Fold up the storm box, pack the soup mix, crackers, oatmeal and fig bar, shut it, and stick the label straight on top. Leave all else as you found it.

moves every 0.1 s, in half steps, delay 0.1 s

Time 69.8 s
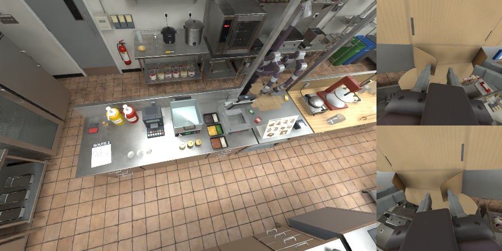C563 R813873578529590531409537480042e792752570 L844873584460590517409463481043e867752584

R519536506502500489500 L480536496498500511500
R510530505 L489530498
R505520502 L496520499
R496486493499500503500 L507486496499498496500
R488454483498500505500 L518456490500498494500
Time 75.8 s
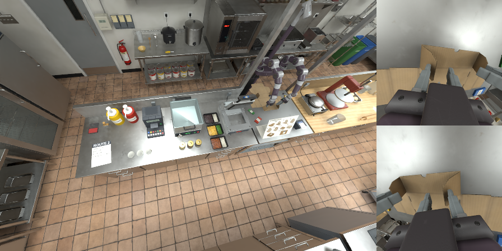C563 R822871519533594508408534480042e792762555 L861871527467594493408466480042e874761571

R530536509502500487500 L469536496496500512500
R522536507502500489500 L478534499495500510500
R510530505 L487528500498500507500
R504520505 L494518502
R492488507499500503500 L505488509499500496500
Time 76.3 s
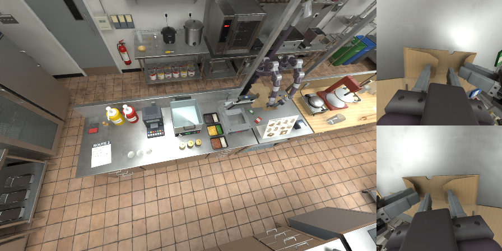C563 R831881521542590510412543481042e794773555 L852881525457590491412456481042e872771570

R483456512498500505500 L512456517499500492500
R474436515496500508500 L517436526501500491500
R464434525497500510500 L521434537503500490500
R449452547498500513500 L527452565504500488500
R434472571499500515500 L532472593504500486500
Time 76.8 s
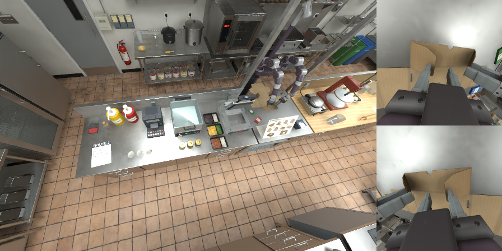C563 R827871524538592508410539480042e793760557 L855871530462592491410461481042e872759572

R423486584499500515500 L537488608504500486500
R415492580499500515500 L543492606506500485500
R414500551499500515500 L556500582506500485500
R414508519499500515504 L569508554504500486504
R415516500498500513500 L576516537504500486500
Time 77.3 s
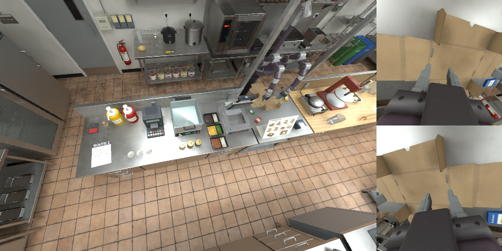C563 R807867541526596505406527479042e786747563 L865867553473596494406473479042e876747581

R414520496498500513505 L581520531506500485505
R413520494499500515500 L581520531506500485500
R413520494497500516504 L583520531504500486504
R417528493496500514500e480508492 L581528527502500487500e551518489
R420536487498500511500e459532480 L578536524502500487500e551530489
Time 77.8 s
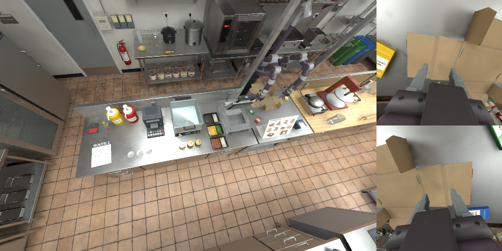C563 R786872539515599504404516479055e775749560 L885872561484599497404484479055e887749582

R427542485498500511500e462538475 L572542518502500489500
R439544489498500511500e469540479 L560542513502500489500
R464536493e484532484 L535538509
R485532499 L513534506
R495528504 L501528504
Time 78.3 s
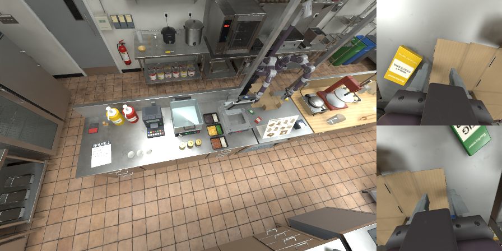C563 R770883536507600502403508479055e767758556 L901882564492600499403492479055e898757581

R499522504 L499520504
R501512502 L499512503
hold
hold
R506502511 L488504502500502500500
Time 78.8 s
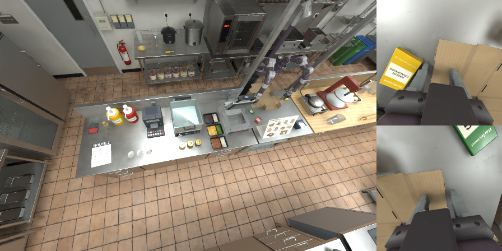C563 R770887536506600502403507479055e767762555 L901887565493600498403493479055e898761580

R510502518500502500500 L477504501
R515502520 L472502499
R517502513501502497500 L474502498
R513500508 L484500497
R508498504 L492498496
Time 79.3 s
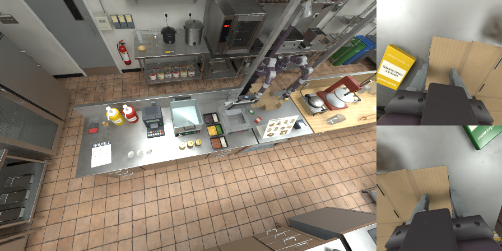C563 R772887538506600501402506479056e770762555 L897887565495600499402494480057e894761579

R506492504 L493494498
R506486504 L494488500
R506482506 L492480501
R509478508 L490474501
R513472506 L487472500
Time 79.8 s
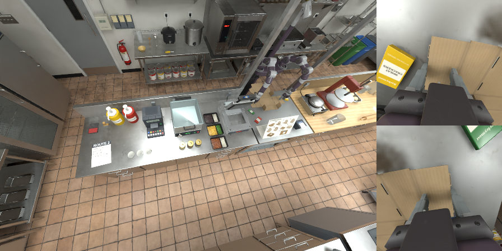C563 R773885538506600501402506480058e770760556 L897885564495600499402494480058e894759579

R517468507 L485468499499500504507
R522464507501500497507 L478464497
R529464509 L471462495
R537464510 L464464493
R533472510504498492500 L466472495500500506500
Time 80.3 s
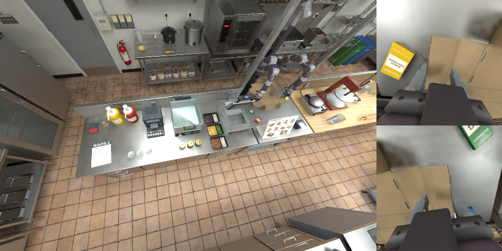C563 R776876539504600500402505480059e773751557 L894876564495600498402495480058e891750579

R494498502505498484500 L505498502500500517500
R455524492506500475500 L546524510496500527500
R448548490505500473500 L552548510495500527500
R464560493503500478500 L535558509494500519500
R485548501502500487500 L513548506496500512500
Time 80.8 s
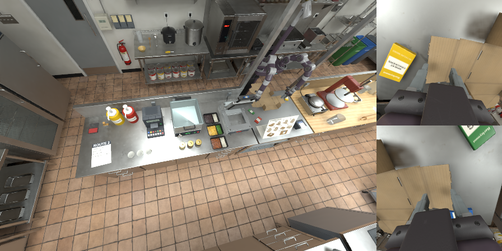C563 R772878538518598505404519480055e764755559 L898878564481598497404480481055e898755584

R503522503500500494500 L496522501498498507500
R514500504499502496500 L487500498498498505500
R520490508501502496500 L479490501
R522474507 L478474499499500503500
R522462507 L476460498
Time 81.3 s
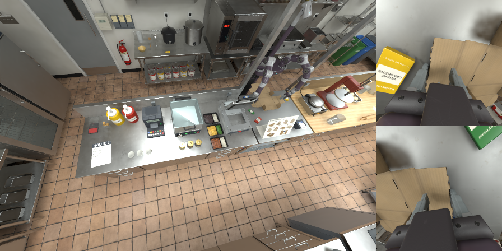C563 R773883539526596506406527481055e761762559 L897883564473596495406473480055e901762586

R531460510500498500500 L467458497500500500500
R542464513501498502500 L458464493501500497500
R551474512501500502500 L449474492501500497500
R555482513499500503500 L444482490501500497500
R556484515 L442484490
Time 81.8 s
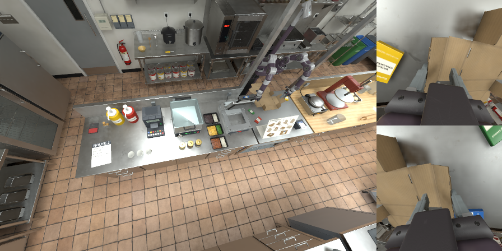C563 R781874540524597505405525480056e768753561 L889874562476597495405475480056e894752584

R556480515 L442480490
R551478514501500497500 L447478493499500504500
R549480513502500493500 L451480494498500507500
R540492512502500489500 L460492495497500510500
R533506510504498486500 L466504495496502514500
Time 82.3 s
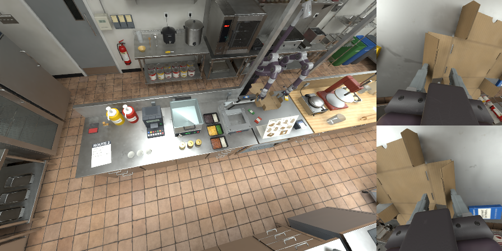C563 R794870543524597505405525481056e778748564 L875870560475597495405475480055e883747583

R528520507505498484500 L473520495498502518500
R523530505504500482500 L477530495496500518500
R518538504502500482500 L482538496496498518500
R514538504502500482500 L485540499495500516500
R508532504502500487500 L490532501498500511500e513540489
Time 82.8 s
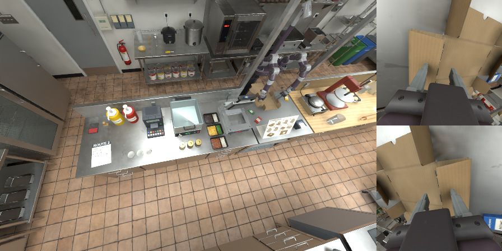C563 R801876544537593508409538481056e778757563 L868875558462592493410461481055e884756583

L497514503e509518490
R492472501498500507500 L508472504500500494500
R483428500495502516500 L515428506502500482500
R485408501495500523500 L515408506503500478500
R490412501495500523500 L510412503505500477500
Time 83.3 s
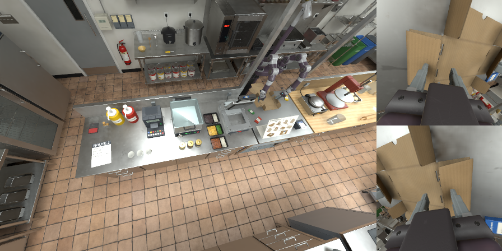C563 R801873544537593508409538481055e777754564 L869873558463593493409462482055e884753583

R500420483497500522500 L507422485505500479500
R507432466496500520500 L505432466504500482500
R507458470 L505458471504500488500
L502484489502500495500
R499496503501500502500
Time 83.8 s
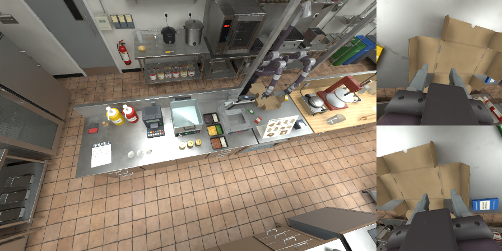C563 R801855539521598504404521480055e783736567 L871855554479598496404478480055e878734583

hold
hold
R501498502
hold
R502502495501500502500 L492500494497516499500
